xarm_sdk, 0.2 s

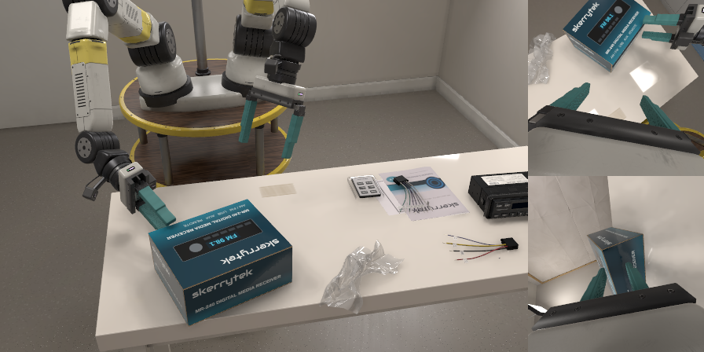R 793 -143 86, 76 54 -36, -35 -13 -93, 43. L 668 87 182, 28 -31 -91, -74 -68 0, 110. Camera 1709 -83 781, -83 13 -54, 17 98 -2
right.set_servo_cartesian([792.8, -142.6, 85.6, -111.2, 5.4, -56.7])
right.set_gripper_position(336)
left.set_servo_cartesian([667.7, 87.4, 181.7, 179.9, -24.7, -47.4])
left.set_gripper_position(849)

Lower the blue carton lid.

right.set_servo_cartesian([772.9, -162.3, 96.5, -111.2, 5.4, -56.6])
right.set_gripper_position(622)
left.set_servo_cartesian([667.6, 87.4, 181.7, 179.9, -24.7, -47.4])
